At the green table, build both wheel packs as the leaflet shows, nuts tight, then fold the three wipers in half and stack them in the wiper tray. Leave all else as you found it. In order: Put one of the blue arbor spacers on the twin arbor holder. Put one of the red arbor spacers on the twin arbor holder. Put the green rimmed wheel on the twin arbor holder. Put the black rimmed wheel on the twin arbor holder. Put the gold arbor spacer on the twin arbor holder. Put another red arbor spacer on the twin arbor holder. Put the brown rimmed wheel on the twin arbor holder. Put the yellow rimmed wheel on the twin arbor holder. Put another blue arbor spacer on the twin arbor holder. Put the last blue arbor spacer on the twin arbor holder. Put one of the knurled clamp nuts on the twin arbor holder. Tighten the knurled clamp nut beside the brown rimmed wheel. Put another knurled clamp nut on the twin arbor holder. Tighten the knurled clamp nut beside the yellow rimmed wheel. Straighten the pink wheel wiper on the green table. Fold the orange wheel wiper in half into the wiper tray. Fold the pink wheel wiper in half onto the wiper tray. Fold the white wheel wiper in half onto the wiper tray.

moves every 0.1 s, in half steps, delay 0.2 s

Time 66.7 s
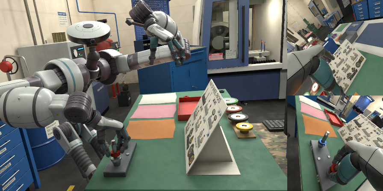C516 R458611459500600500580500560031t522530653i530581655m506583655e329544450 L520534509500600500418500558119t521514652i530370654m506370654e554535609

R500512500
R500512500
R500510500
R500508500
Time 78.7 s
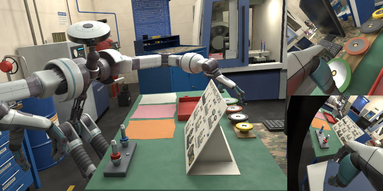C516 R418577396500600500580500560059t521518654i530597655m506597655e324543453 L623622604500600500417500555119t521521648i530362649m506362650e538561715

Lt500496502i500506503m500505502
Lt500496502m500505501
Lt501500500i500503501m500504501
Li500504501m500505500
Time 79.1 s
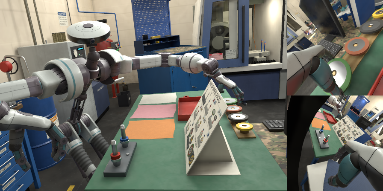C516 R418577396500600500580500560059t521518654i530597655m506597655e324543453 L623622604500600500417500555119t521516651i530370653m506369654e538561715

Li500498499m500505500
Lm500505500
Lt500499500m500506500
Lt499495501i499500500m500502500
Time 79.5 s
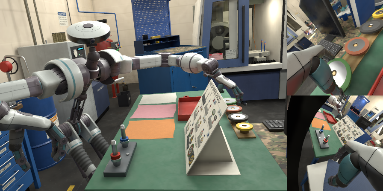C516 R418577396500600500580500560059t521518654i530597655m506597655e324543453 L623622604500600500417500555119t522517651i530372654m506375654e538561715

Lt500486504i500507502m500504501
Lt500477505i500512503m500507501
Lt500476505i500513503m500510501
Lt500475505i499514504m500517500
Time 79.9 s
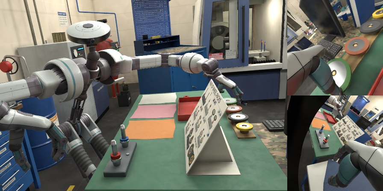C516 R418577396500600500580500560059t521518654i530597655m506597655e324543453 L623622604500600500417500555118t522513652i530373654m506376654e538561715

Lt500473505i499517504
hold
hold
hold
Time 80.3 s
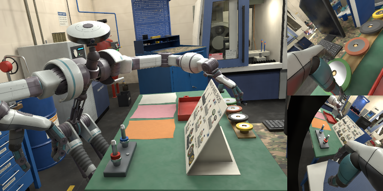C516 R418577396500600500580500560059t521518654i530597655m506597655e324543453 L623621604500600500417500555117t522513652i530374655m505377655e538561715

L500498500
L500494500e503494497
L501490499e503492497
L500486500e501494499
L500480500e501496499
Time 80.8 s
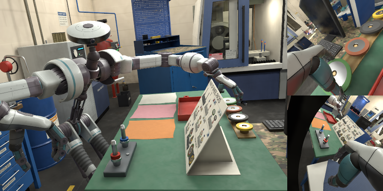C516 R418577396499600500580500560059t521518654i530597655m506597655e324544453 L623621604500600500417500555117t522514652i530375655m505378655e538561715

R499500499 L500476500e501496499
L499470499e501494499
L499468499i499514503m501514500e501492499
L500464500e501492499
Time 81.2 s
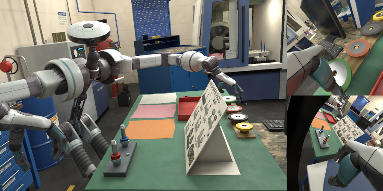C516 R418577396500600500580500560059t521518654i530597655m506597655e324543453 L623617604500600500417500555117t522514652i530375655m505378655e538560715

Re501508499 L500462500e500490500
L500472500
hold
hold
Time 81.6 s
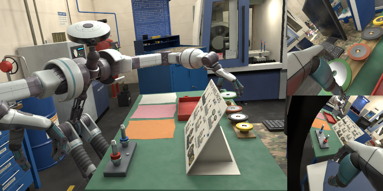C516 R418577396500600500580500560059t521518654i530597655m506597655e324544453 L623611604500600500417500555117t522513652i530375655m505378655e538558715

hold
L490492499
L477482499500502500500
L464470498500504500500
L454464497500506500500
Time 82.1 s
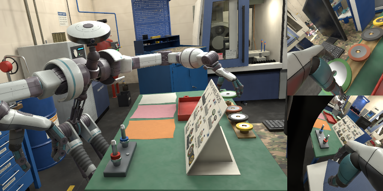C516 R418577396499600500580501560059t521518654i530597655m506597655e324544453 L623610604500600500417500555117t522513652i530375655m505378655e538558715

L443460492500508500500
L434458490500508500500
L430462486501508501500
L428468482500508503500
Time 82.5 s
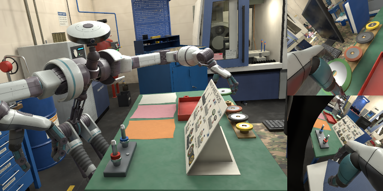C516 R418577396500600500580500560059t521518654i530597655m506597655e324544453 L614604603501600500419501559117t522513652i530375655m505378655e535556719

L428470479500508503500
L428470479500508500500
L428472479500508500500
L428474479500508503500
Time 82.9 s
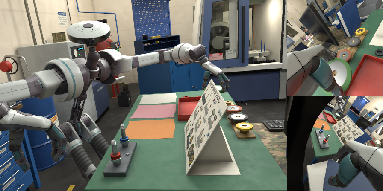C516 R418577395500600500580500560059t521518654i530597655m506597655e324544453 L599597599500600500422500563117t522513652i530375655m505378655e533555721

L426476475500506503500
L426480472500506500500e504490496
L425482470500508500500
L425482470500508503500
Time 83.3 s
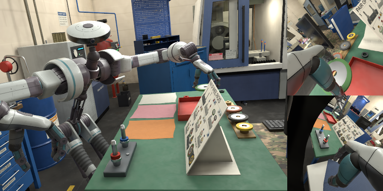C516 R418577396500600500580500560059t521518654i530597655m506597655e324544453 L584592594500600500426500567117t522513652i530375655m505378655e532554722

L425484470500508503500i498514503m502515500
L426484469500508500500
L425484470500508500500
L425484470500508503500
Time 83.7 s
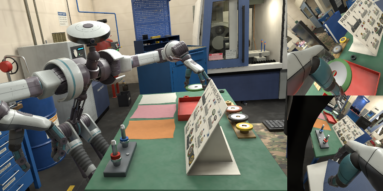C516 R418577395499600500580501560059t521518654i530597655m506597655e324544453 L568589588500600500429500571117t522513652i530375655m505378655e534553720

L426484469500508503500e520492475
L427484467500508500500e522490469
L426486466500508500500e525490463
L427488465501508501500e529492459
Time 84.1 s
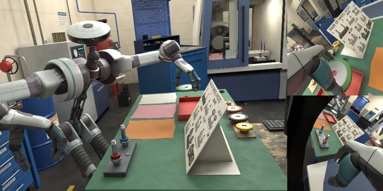C516 R418577396499600500580501560059t521518654i530597655m506597655e324544453 L553586582500600500433500575117t522513652i529375655m506378655e537552716

L430488462500508503500e531494450
L432488459499508501500e531492444
L434492457500506500500e535494437
L436490454500506500500e536490433
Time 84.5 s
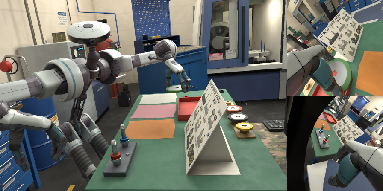C516 R418577396499600500580501560059t521518654i530597655m506597655e324544453 L538583574500600500438500578117t522513652i529375655m506378655e543550707

L436494451501506501500e536490420
L439492448e536488414
L440494447500504500500e533490409
L442498445499506501500e527492409
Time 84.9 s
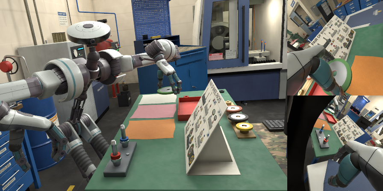C516 R418577396499600500580501560059t521518654i530597655m506597655e324544453 L524582565500600500441500581117t522513652i529375655m506378655e551549693

L441496443e525492402
L444498440500504500500e524490398
L445498438500504500500e518488396
L447498437500506500500e511488395
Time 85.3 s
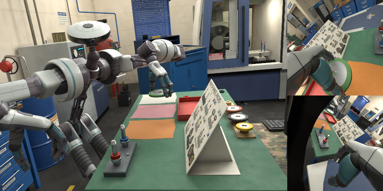C516 R418577395499600500580501560059t521518654i530597655m506597655e324544453 L512582553500600500444500583117t522513652i529375655m506378655e557547673

L445498438e510490399
L445500438500504500500e504492396
L447500439500504500500e497488398
L448498438499504499500e493490400
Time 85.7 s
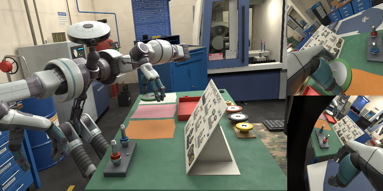C516 R418577395499600500580501560059t521518654i530597655m506597655e324544453 L501582540500600500446500584117t522513652i529375655m506378655e560545651

L447498437497504500500e489490404
L445500438499506501500e485494406
L445498438e482488409
L447500439500504500500
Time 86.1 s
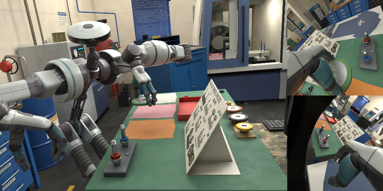C516 R418577395499600500580501560059t521518654i530597655m506597655e324545453 L490582527500600500449500586117t522513652i529375655m506378655e559543630

L448498438499504499500
L448500438499506499500
L447498437
L447498439499504501500e466492421
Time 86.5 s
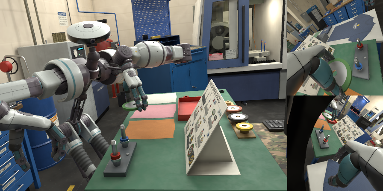C516 R418577395499600500580501560059t521518654i530597655m506597655e324544453 L479582514500600501451500587117t522513652i529375655m506378655e555541611

L450500445499504501500e468492431
Re500498500 L459498453e473494444
L470498465e478494459
L480496474497502500500
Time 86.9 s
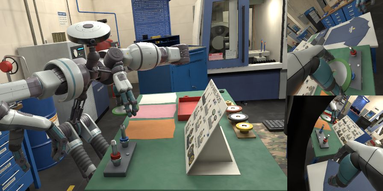C516 R418577395499600500580501560059t521518654i530597655m506597655e324545453 L468583501500600500454500589117t522513652i529375655m506378655e549540594

L488500489
hold
hold
hold
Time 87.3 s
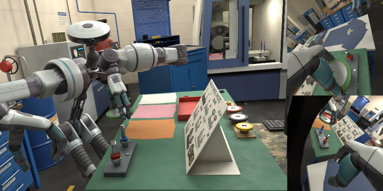C516 R418577395499600500580501560059t521518654i530597655m506597655e324544453 L463583495500600500455500589117t522513652i529375655m506378655e545539588

L501504499
L501510499
L501520499
L501524499
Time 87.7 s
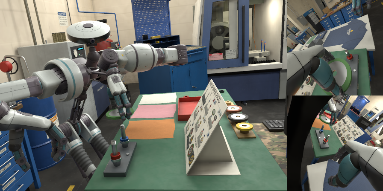C516 R418577396500600500580500560059t521518654i530597655m506597655e324544453 L464583495500600499455500589117t522513652i529375655m506378655e545540588

L503530497
L503534497
L501534499
L500528500
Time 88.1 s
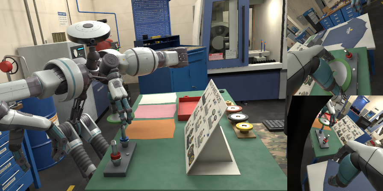C516 R418577395500600500580500560059t521518654i530597655m506597655e324544453 L464589494500600500455500589117t522513652i529375655m506378655e546543588

L500520500
L500514500e500502500
hold
L500500500
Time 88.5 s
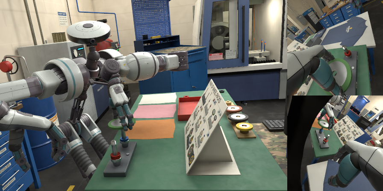C516 R418577395500600500580500560059t521518654i530597655m506597655e324544453 L464595494500600499455500589117t522513652i529375655m506378655e546547588

Lt499473505i498514503m502515500
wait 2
L500500503
L500502503501500499500
L500504503
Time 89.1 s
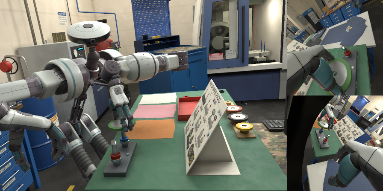C516 R418577395500600500580500560059t521518654i530597655m506597655e324544453 L464596494500600499455500589117t522514652i529375655m506378655e546547588

L500504500
L500504500
L500504500
L500506500
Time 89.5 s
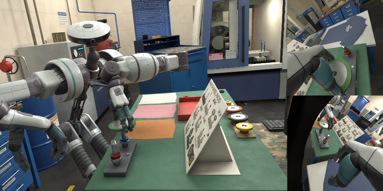C516 R418577395500600500580500560059t521518654i530597655m506597655e324544453 L464597495500600500455500589117t522514652i529375655m506378655e546548588

L500508500
L501510499
L501510499
L500510500
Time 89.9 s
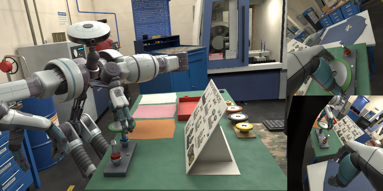C516 R418577395500600500580500560059t521518654i530597655m506597655e324544453 L464598495500600500455500589117t522514652i529375655m506378655e546549588

L500510500
L500510500
L500510500
L500510500
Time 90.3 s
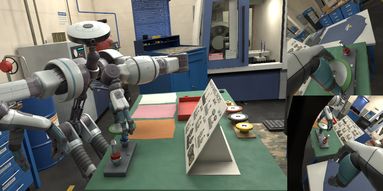C516 R418577395500600500580500560059t521518654i530597655m506597655e324544453 L464601495500600500455500589117t522514652i529375655m506378655e546550587

L500510500
L500510500
L500510500
L500510500
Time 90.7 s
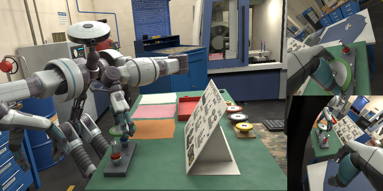C516 R418577395500600500580500560059t521518654i530597655m506597655e324544453 L464603495500600500455500589117t522514652i529375655m506378655e546552587

L500510500e501502501
L500510500e501502501
L500510500e501504501
L500510500e501506501
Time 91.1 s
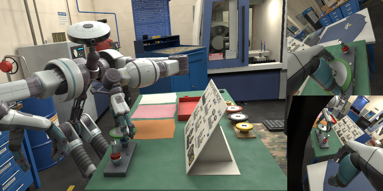C516 R418577395500600500580500560059t521518654i530597655m506597655e324544453 L464606495500600500455500589117t522514652i529375655m506378655e546553588

L500510500e501506501
L500510500e501506501
L500510500i498512502e501506501
L500510500e501506501
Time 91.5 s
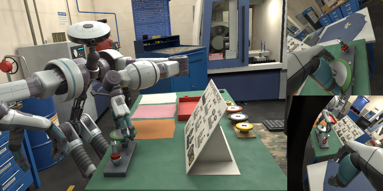C516 R418577395500600500580500560059t521518654i530597655m506597655e324544453 L464609495500600500455500589117t522514652i529375655m506378655e546555588

L500510500e501506501
L500510500e501506501
L500510500e501506501
L500510500e501506501
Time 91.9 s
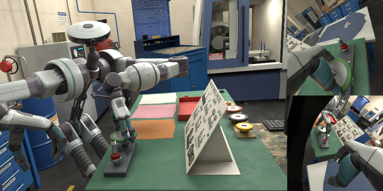C516 R418577395500600500580500560059t521518654i530597655m506597655e324544453 L464611495500600500455500589117t522514652i529376655m506378655e546556588

L500510500e501506501
L500510500e501506501
L500512500e501506501
L500498500
